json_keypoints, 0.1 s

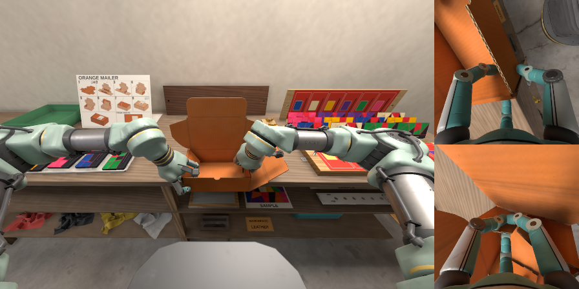R 520 -109 44, 50 1 -87, -76 49 -43, 0, tips 0 -5 145, 5 3 145, -9 3 146. L 441 104 38, 21 -28 -94, -98 -6 -20, 37, tips 0 28 145, 22 -13 145, -22 -13 145. Base. Head 0 37. Camera 112 1 452, 79 0 -61, 0 -100 0
{"right": {"points": [460.2, -110.8, 147.9, 527.4, -114.3, 48.1, 512.2, -104.5, 39.5], "thumb": [0.0, -5.3, 144.5], "index": [4.6, 2.9, 144.9], "middle": [-9.2, 3.5, 146.4]}, "left": {"points": [415.2, 137.2, 150.2, 413.2, 101.9, 32.1, 468.5, 105.3, 43.7], "thumb": [0.0, 27.6, 145.4], "index": [22.1, -12.8, 144.7], "middle": [-22.4, -13.0, 145.1]}, "base": [0.0, 0.0, 0.000], "head": [0.000, 0.650]}

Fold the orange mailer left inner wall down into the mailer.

{"right": {"points": [461.4, -110.0, 148.5, 544.9, -124.8, 57.7, 495.7, -93.5, 30.2], "thumb": [0.0, 22.9, 122.1], "index": [-29.9, -16.6, 108.7], "middle": [29.5, -16.8, 107.3]}, "left": {"points": [415.9, 136.0, 150.6, 420.8, 103.1, 33.6, 459.8, 105.3, 41.4], "thumb": [0.0, 17.1, 141.9], "index": [14.1, -9.7, 141.8], "middle": [-7.9, -3.5, 138.6]}, "base": [0.1, 0.0, 0.000], "head": [-0.001, 0.650]}
